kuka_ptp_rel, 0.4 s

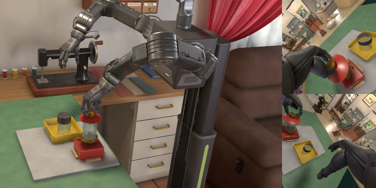R joints 115 67 -112 125 80 -53 32, 474 -201 1149, 0 0 -100, 87 50 0, 78, tips 13 -6 105, 20 85 105, 5 84 105, -8 34 55, -18 32 50. L joints 119 29 -131 127 54 -60 110, 465 87 1063, -1 1 -100, -100 2 1, 24, tips 13 -21 104, 20 -58 105, 5 -57 105, -9 -34 50, -18 -33 45. Torso joints 830. Base. Camera 906 1367 1793, -41 -81 -42, -91 40 11

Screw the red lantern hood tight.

R: PTP_REL {A1 0.10, A2 0.06, A3 0.03, A4 0.10, A5 0.05, A6 -0.09, A7 0.02}
L: PTP_REL {A1 -2.07, A2 9.70, A3 0.34, A4 -7.13, A5 24.83, A6 26.07, A7 -67.49}
L: GRIP(10.2)
L: SET_thumb({thumb_x -0.3, thumb_y 7.8, thumb_z 2.1})
L: SET_index({index_x 0.5, index_y -3.8, index_z 0.8})
L: SET_middle({middle_x 0.0, middle_y -3.6, middle_z 0.8})
L: SET_ring({ring_x 0.1, ring_y -0.9, ring_z -1.2})
L: SET_little({little_x -0.2, little_y -0.5, little_z -1.0})
